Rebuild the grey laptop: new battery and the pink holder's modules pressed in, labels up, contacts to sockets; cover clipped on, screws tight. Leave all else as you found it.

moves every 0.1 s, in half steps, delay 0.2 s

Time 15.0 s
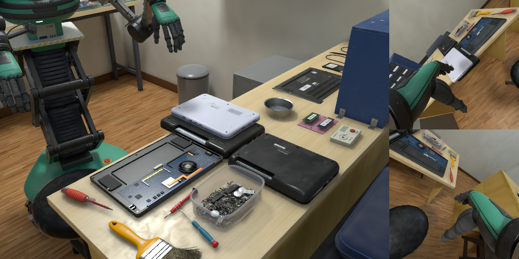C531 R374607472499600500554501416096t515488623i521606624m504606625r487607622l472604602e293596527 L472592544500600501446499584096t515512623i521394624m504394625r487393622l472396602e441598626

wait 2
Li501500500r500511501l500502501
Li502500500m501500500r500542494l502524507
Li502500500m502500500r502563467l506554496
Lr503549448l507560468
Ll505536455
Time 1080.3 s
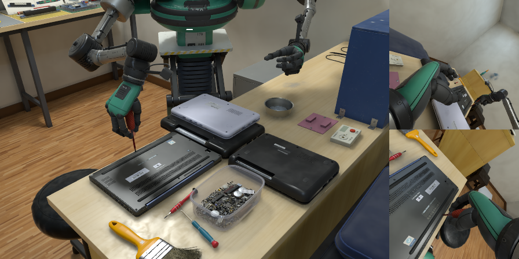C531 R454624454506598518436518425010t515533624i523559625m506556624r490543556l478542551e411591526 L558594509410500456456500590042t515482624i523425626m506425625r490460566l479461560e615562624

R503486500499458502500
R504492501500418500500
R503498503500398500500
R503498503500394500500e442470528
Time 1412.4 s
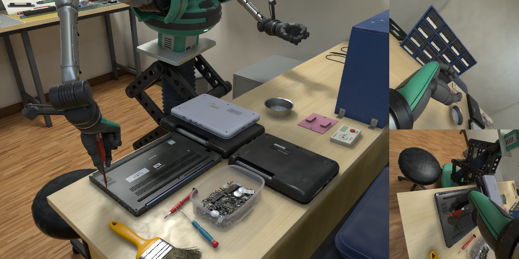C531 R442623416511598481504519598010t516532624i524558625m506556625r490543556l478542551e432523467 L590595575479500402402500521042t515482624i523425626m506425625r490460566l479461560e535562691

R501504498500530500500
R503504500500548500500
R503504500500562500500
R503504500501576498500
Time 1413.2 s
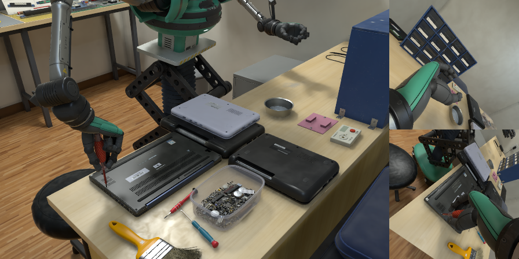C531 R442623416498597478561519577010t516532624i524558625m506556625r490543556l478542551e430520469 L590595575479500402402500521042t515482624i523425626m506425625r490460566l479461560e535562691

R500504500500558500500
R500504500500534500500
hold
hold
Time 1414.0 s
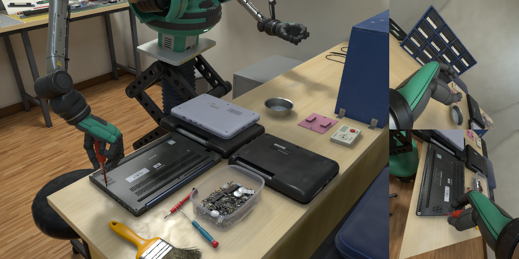C531 R442623416486598483594519529010t516532624i524558625m506556625r490543556l478542551e430514473 L590595575479500402402500521042t515482624i523425626m506425625r490460566l479461560e535562691

R501506498502562501500
R501506496500576500500
R501504496501586498500
R500504497503588500500
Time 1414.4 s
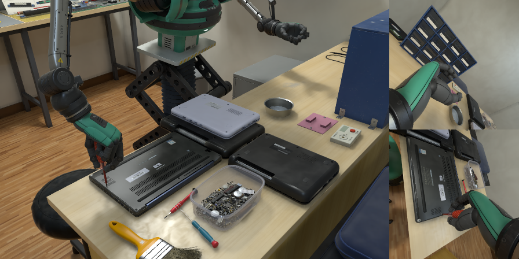C531 R443623415481597489598519498010t516532624i524558625m506556625r490543556l478542551e430511475 L590595575479500402402500521042t515482624i523425626m506425625r490460566l479461560e535562691

R500504497502586501500
R500506497500574500500
R498506499500558500500
R500504500500534500500
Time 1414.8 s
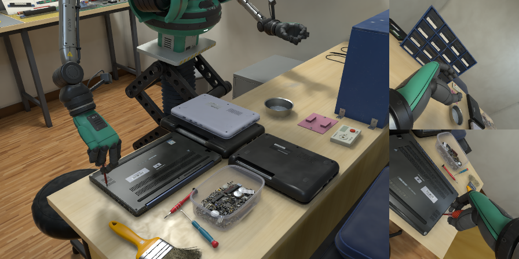C531 R443623415478597502579519442010t516532624i524558625m506556625r490543556l478542551e433505477 L590594575479500402402500521042t515482624i523425626m506425625r490460566l479461560e535562691

hold
hold
hold
R500494500
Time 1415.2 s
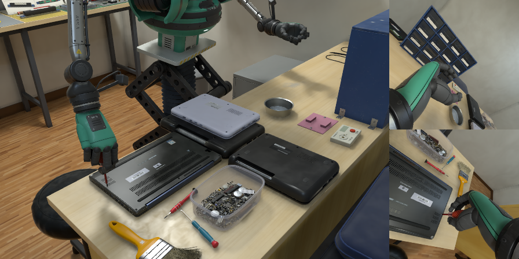C531 R443623415479597507560519422010t516532624i524558625m506556625r490543556l478542551e436503477 L590595575479500402402500521042t515482624i523425626m506425625r490460566l479461560e535562691

R500484500501494498500
R502482501500456500500
R502490504498414499500
R501498506498392499500
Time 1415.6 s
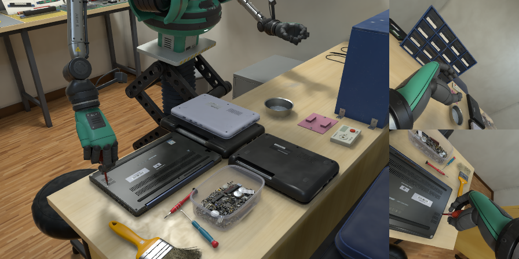C531 R443621415479598507564519426010t516532624i524558625m506556625r490543556l478542551e436502477 L590595575479500402402500521042t515482624i523425626m506425625r490460566l479461560e535562691

R497500503498388499500
R497500503498388499500
R499500504501390498500
R499500504500390500500
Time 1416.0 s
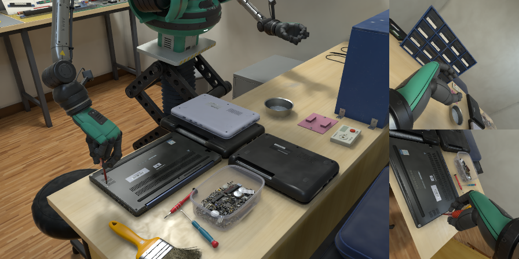C531 R443621415481598489598518491010t516532624i524558625m506556625r490543556l478542551e431508477 L590594575478500402402500522042t515482624i523425626m506425625r490460566l479461560e535562691

R495500503500388500500
R494500501500388500500
R494500501500388500500
R496500502500388500500
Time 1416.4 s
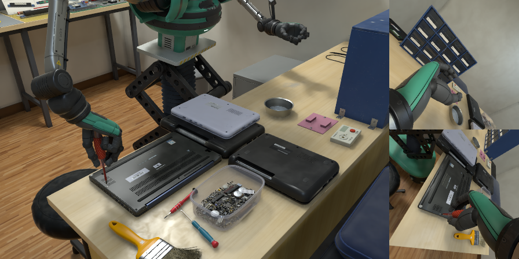C531 R442621416495598479574518565010t516532624i524558625m506556625r490543556l478542551e430516472 L590594575478500402402500522042t515482624i523425626m506425625r490460566l479461560e535562691

R496500499500390500500
R496500499499390502500
R494500498497388500500
R497498497497388500500
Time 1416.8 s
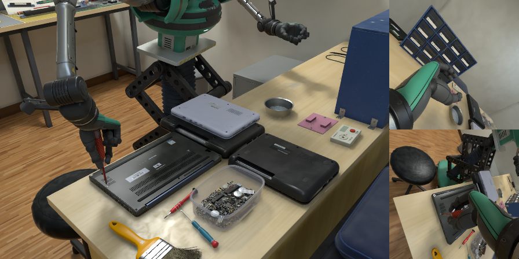C531 R442621416512598482504518598010t516532624i524558625m506556625r490543556l478542551e432522468 L590594575479500402402500521042t515482624i523425626m506425625r490460566l479461560e535562691

R498498496499388502500
R498500496499388502500t501516495
R501500496499390502500
R501498496497390500500
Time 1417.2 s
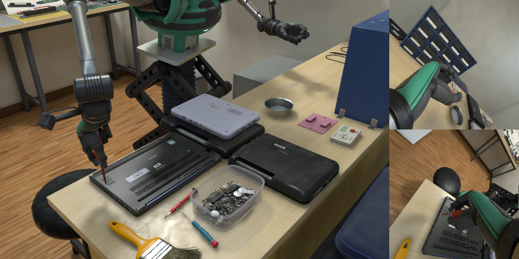C531 R441621416521598496431518570010t516532624i524558625m506556625r490543556l478542551e434521467 L590594575479500402402500521042t515482624i523425626m506425625r490460566l479461560e535562691

R501498496497390500500
R500500497497390500500
R501502498498390499500
R504500498498390499500
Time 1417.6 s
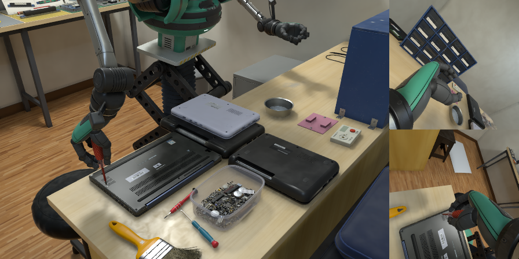C531 R441621415518598512402518497010t516532624i524558625m506556625r490543556l478542551e435514470 L590594575479500402402500521042t515482624i523425626m506425625r490460566l479461560e535562691

R504500498497396500500
R503500500497434500500
R502500501498476499500
hold
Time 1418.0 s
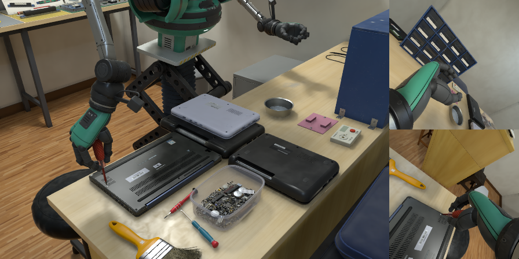C531 R441621415504598521431518430010t516532624i524558625m506556625r490543556l478542551e434507475 L590594575479500402402500521042t515482624i523425626m506425625r490460566l479461560e535562691

hold
R500504500
R499508502
R499508502
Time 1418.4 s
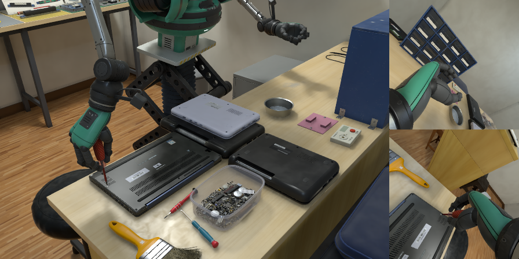C531 R441621415504598521434518427010t516532624i524558625m506556625r490543556l478542551e433506476 L590595575479500402402500521042t515482624i523425626m506425625r490460566l479461560e535562691

R500506500
hold
hold
hold
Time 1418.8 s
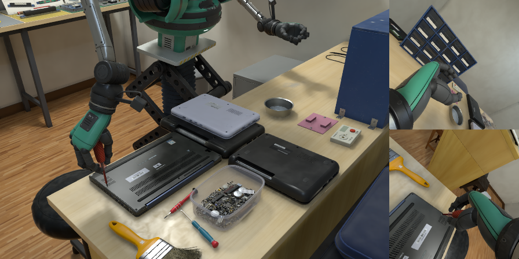C531 R441623415504598521434518428010t516532624i524558625m506556625r490543556l478542551e433507475 L590594575479500402402500521042t515482624i523425626m506425625r490460566l479461560e535562691

R499502502500508500500
R499504502500522500500
R499504502500540500500
R499506502502556501500
R499506502503570500500
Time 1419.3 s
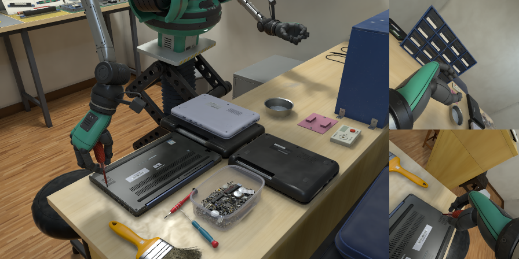C531 R441623415505598520429518432010t516532624i524558625m506556625r490543556l478542551e434507475 L590594575479500402402500521042t515482624i523425626m506425625r490460566l479461560e535562691

R497506503503580500500
R499504504502586501500
R499504504502588501500
R500506503503580500500
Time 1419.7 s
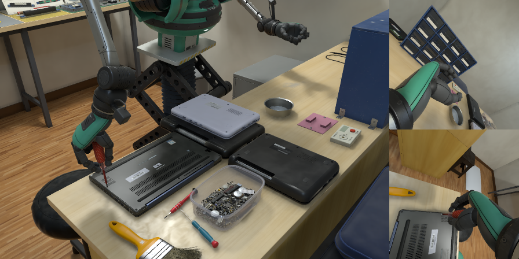C531 R441623415514598516405518473010t516532624i524558625m506556625r490543556l478542551e434512471 L590595575479500402402500521042t515482624i523425626m506425625r490460566l479461560e535562691

R500506503503568500500
R500504503502546501500
R502504501500522500500
hold
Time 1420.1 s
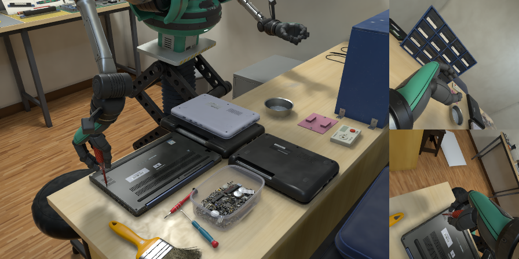C531 R441623416520598506406518528010t516532624i524558625m506556625r490543556l478542551e434518468 L590595575479500402402500521042t515482624i523425626m506425625r490460566l479461560e535562691

hold
R500506500501502498500
R500504500503516500500
R502504501502532501500
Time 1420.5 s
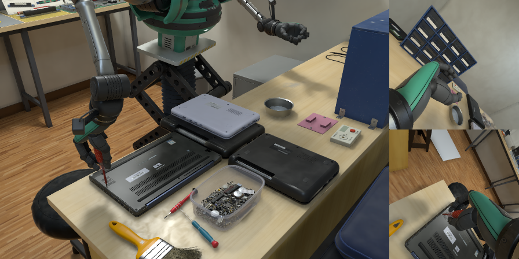C531 R441623416521598503409518537010t516532624i524558625m506556625r490543556l478542551e434518468 L590595575479500402402500521042t515482624i523425626m506425625r490460566l479461560e535562691

R502506501500548500500
R500506503500562500500
R500504503500576500500
R502504501503586500500
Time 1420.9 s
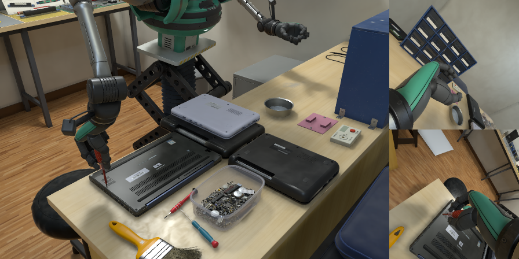C531 R441623416521598499419518556010t516532624i524558625m506556625r490543556l478542551e434520467 L590595575479500402402500521042t515482624i523425626m506425625r490460566l479461560e535562691

R503506500503588500500
R503506500503584500500
R502504501500574500500
R502504501500558500500
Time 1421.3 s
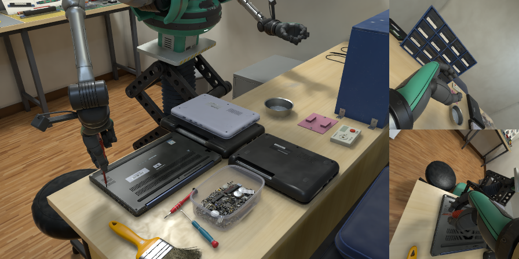C531 R442623416517598488463517591010t516532624i524558625m506556625r490543556l478542551e433524466 L590595575479500402402500521042t515482624i523425626m506425625r490460566l479461560e535562691

R500504500500534500500
hold
hold
R500504500500504500500
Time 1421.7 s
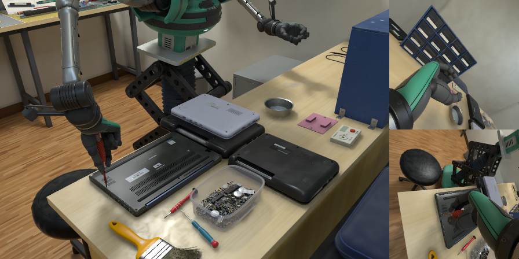C531 R442623416511598482503518598010t516532624i524558625m506556625r490543556l478542551e432524467 L590595575479500402402500521042t515482624i523425626m506425625r490460566l479461560e535562691

R500504500502516501500
R503506500502532501500
R503506500500548500500
R502504501500562500500
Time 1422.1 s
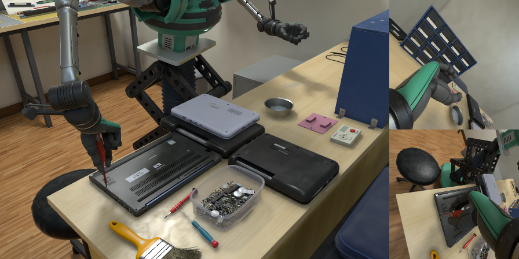C531 R442623416510598482508518598010t516532624i524558625m506556625r490543556l478542551e432524467 L590595575479500402402500521042t515482624i523425626m506425625r490460566l479461560e535562691

R503504500501576498500
R501504498501586498500
R501504498501588498500
R501504498502586501500
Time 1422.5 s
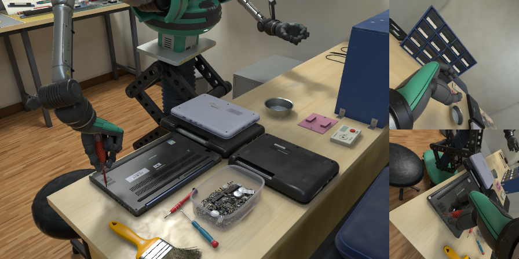C531 R442623416501598479548518586010t516532624i524558625m506556625r490543556l478542551e431522468 L590595575479500402402500521042t515482624i523425626m506425625r490460566l479461560e535562691

R501504498502574501500
R501504498500558500500
R500504500500534500500
hold
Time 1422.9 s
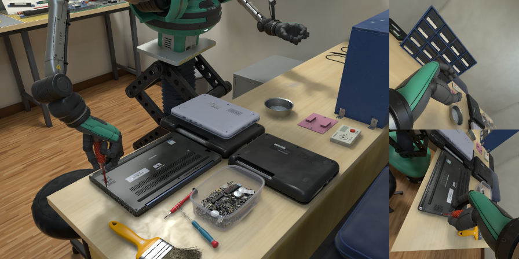C531 R442623415489598482588518544010t516532624i524558625m506556625r490543556l478542551e430517471 L590595575479500402402500521042t515482624i523425626m506425625r490460566l479461560e535562691

hold
R500504500501504498500
R500506500501516498500
R500504500500532500500t503516495
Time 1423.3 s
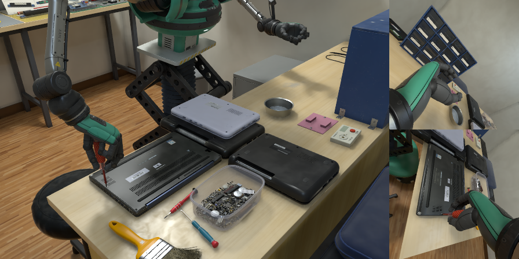C531 R442623415486598484594518530010t516532624i524558625m506556625r490543556l478542551e430515473 L590595575479500402402500521042t515482624i523425626m506425625r490460566l479461560e535562691

R501504498502548501500
R501506498503562500500
R501504498501576498500
R501504498500586500500
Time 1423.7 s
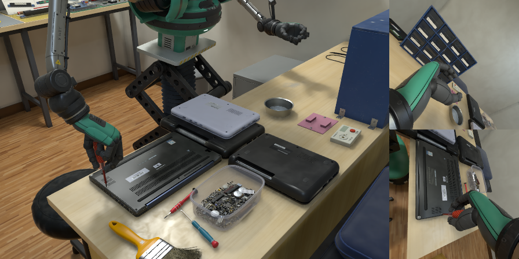C531 R442623415483598487598518510010t516532624i524558625m506556625r490543556l478542551e430513474 L590595575479500402402500521042t515482624i523425626m506425625r490460566l479461560e535562691

R500506497502588501500
R498504499503586500500
R500504500501574498500
R500504500500558500500
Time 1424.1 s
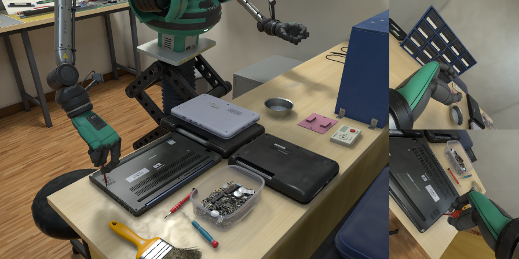C531 R442623415479598499587518454010t516532624i524558625m506556625r490543556l478542551e431507477 L590594575479500402402500521042t515482624i523425626m506425625r490460566l479461560e535562691

R500504500500534500500
R500506500500514500500
hold
hold
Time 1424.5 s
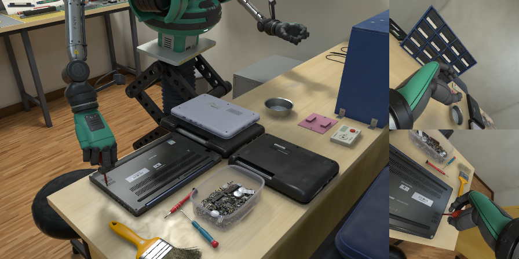C531 R442623415481598507561518423010t516532624i524558625m506556625r490543556l478542551e434504477 L590594575479500402402500521042t515482624i523425626m506425625r490460566l479461560e535562691

R502494501
R502484501501492498500
R500484500500454500500
R502490501500414500500
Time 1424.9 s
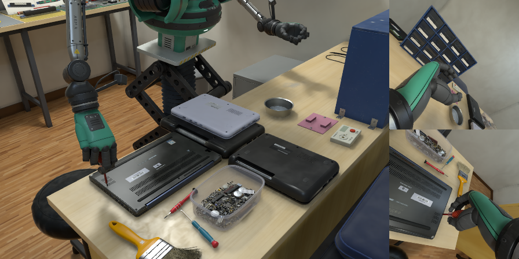C531 R442623415481598508560518422010t516532624i524558625m506556625r490543556l478542551e435503478 L590595575479500402402500521042t515482624i523425626m506425625r490460566l479461560e535562691

R500498503500394500500
R500500503498388499500
R499500504500388497500
R499500504501388498500
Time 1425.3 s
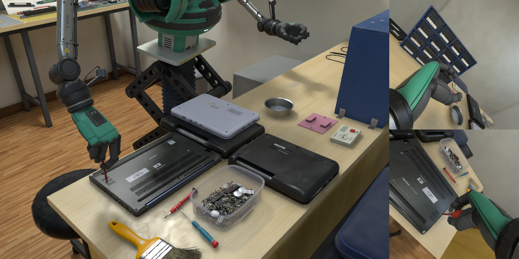C531 R443621415479598497591518462010t516532624i524558625m506556625r490543556l478542551e432506477 L590594575479500402402500521042t515482624i523425626m506425625r490460566l479461560e535562691

R497500503500388500500
R497500503500390500500
R496500502500390500500
R497500500500388500500
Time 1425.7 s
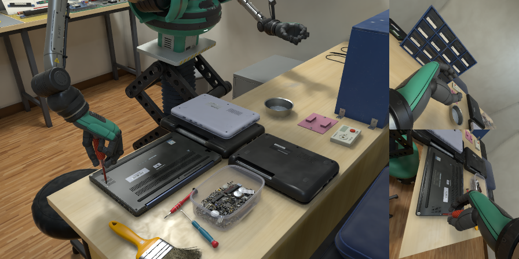C531 R442621415488598483590518540010t516532624i524558625m506556625r490543556l478542551e430515472 L590594575479500402402500521042t515482624i523425626m506425625r490460566l479461560e535562691

R497500500500388500500
R497500500499388502500
R496500499497390500500
R497500500499388502500
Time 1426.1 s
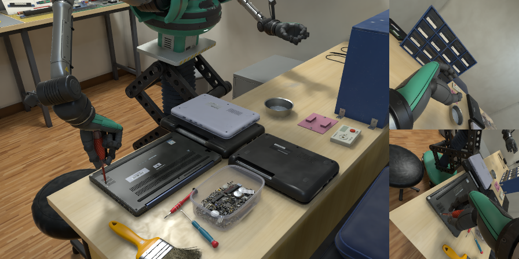C531 R442621416504598480533517593010t516532624i524558625m506556625r490543556l478542551e432522468 L590594575479500402402500521042t515482624i523425626m506425625r490460566l479461560e535562691

R497500497499388502500
R497498497500388500500
R498498496498390499500
R500500497497390500500
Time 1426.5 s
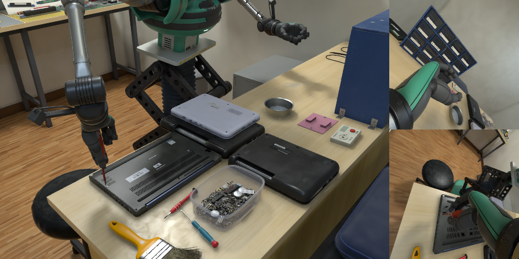C531 R442621416517598489455518587010t516532624i524558625m506556625r490543556l478542551e434522467 L590594575479500402402500521042t515482624i523425626m506425625r490460566l479461560e535562691

R500498497497390500500
R500498497498390499500
R500500497498388499500
R500502497497388500500
